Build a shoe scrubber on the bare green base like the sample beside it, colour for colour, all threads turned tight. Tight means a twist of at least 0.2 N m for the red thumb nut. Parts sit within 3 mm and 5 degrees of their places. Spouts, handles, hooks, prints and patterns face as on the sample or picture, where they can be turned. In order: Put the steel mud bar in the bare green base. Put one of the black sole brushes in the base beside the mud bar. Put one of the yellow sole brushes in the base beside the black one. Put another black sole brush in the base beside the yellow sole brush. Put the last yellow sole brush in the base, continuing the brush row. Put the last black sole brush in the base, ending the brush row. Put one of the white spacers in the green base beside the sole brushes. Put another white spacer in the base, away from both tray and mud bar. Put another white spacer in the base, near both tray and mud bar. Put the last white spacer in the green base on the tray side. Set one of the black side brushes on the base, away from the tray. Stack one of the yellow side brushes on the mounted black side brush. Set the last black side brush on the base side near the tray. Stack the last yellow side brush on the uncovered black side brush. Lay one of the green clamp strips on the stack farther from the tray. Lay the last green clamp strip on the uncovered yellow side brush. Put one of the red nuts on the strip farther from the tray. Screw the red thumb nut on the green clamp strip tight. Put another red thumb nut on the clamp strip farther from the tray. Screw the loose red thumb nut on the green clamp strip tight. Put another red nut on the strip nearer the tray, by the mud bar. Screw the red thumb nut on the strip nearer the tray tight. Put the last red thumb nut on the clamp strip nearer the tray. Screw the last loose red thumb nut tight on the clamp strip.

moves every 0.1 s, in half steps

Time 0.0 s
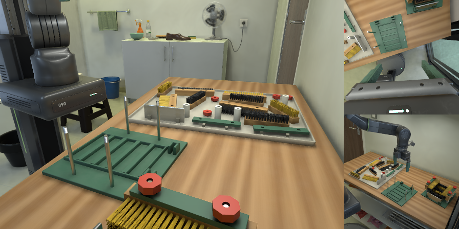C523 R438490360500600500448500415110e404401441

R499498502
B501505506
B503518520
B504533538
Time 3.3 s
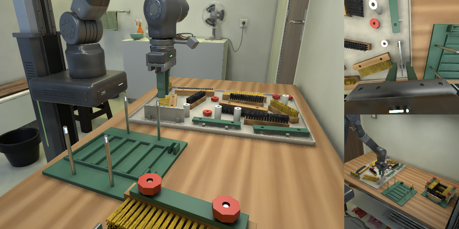C523 R489553419499600500471500404024e458415458

R503530508
R500512504
hold
hold
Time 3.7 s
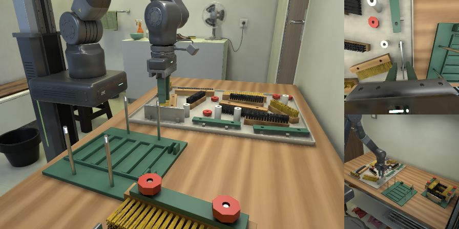C523 R489556420500600500471500404024e461417457

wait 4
R497496501
hold
hold
hold
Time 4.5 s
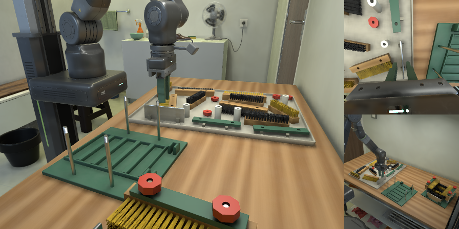C523 R489555419500600500471500404024e460417457

R500506500
R503514499
R503528499500498500500
R500538500
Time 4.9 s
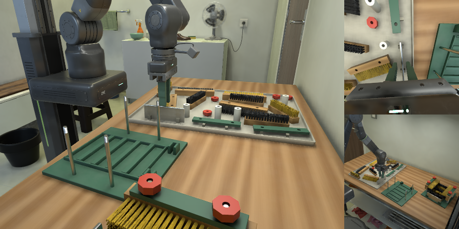C523 R490559419500600500472500404024e463419455

R497538501
R497532501
R499522502
R499516502
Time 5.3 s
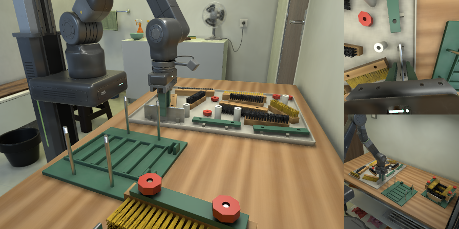C523 R490566419499600500472500404024e468424452

hold
hold
R499498502498500499476
hold
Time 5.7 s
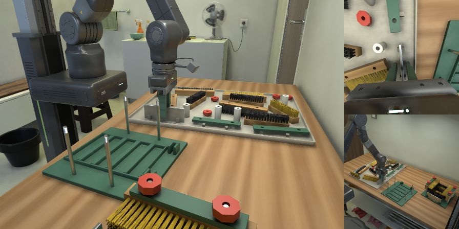C523 R490567419500600500472500404024e469424452

hold
hold
hold
hold
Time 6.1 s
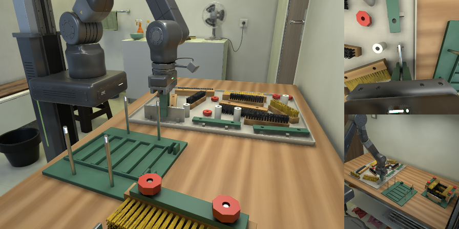C523 R490567419500600499472499404005e469424452

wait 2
R497488501
R497476501
R498454499501498498500
R501436494500494500500
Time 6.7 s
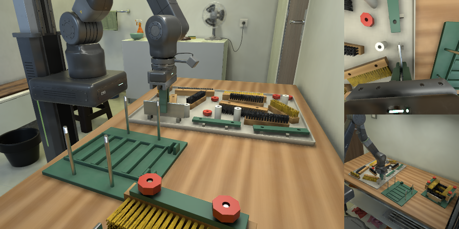C523 R489564419500600500472500404005e465421454

R500434478500484500500
R500442462500474500500
R500450453500468500500
R502454450500466500500
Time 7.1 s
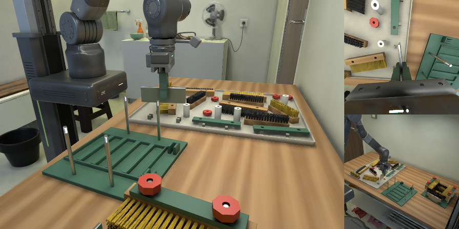C523 R490549411500600500491500400005e457416455

R500454449500466500500
R500454449500466500500
R500454449498466499500
R500456449498466499500
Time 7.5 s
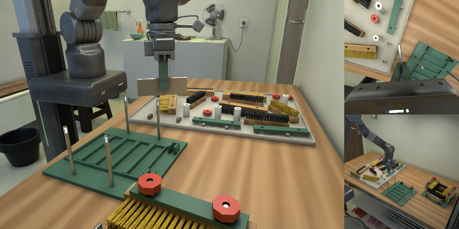C523 R490540400500600500517500401005e453414452

R501462452500466500500
R501472452499466502500
R501484452499466502500
R499492451498466499500
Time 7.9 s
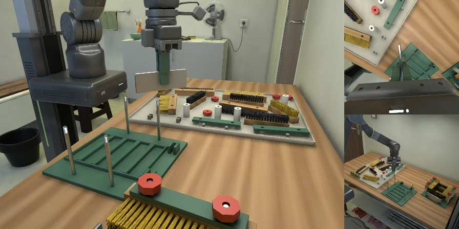C523 R490534388500600500542500409005e452416448

R499500451498466499500
R501508452500466500500
R501520452500466500500
R499532451500466500500
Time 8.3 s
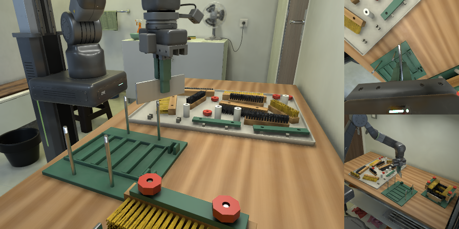C523 R491536378500600500562501422005e454421440

R501540452498466499500
R501546452498466499500
R501548452498466499500
R501546452500466500500
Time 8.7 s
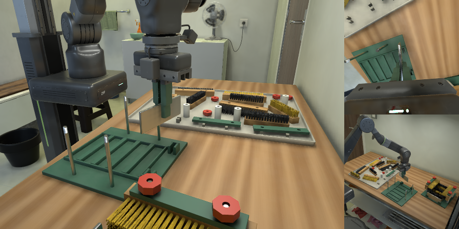C523 R491547365500600500582500443005e458430430

R500542458500470500500
R500538467498476499500
R499528479498484499500
R498518490500492500500
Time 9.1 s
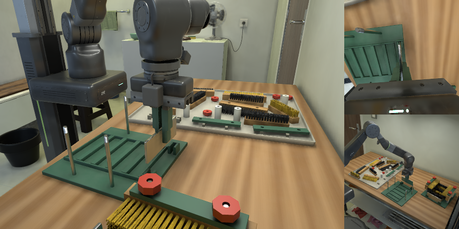C523 R491556358500600500592500460005e461439423

R500508496
hold
R499496502498500499500
hold
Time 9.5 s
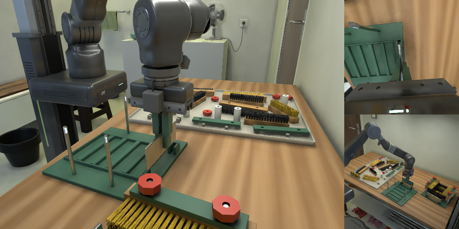C523 R491558357500600500592500461005e461440422

R498496504
R498498504
R498506504
R497514505
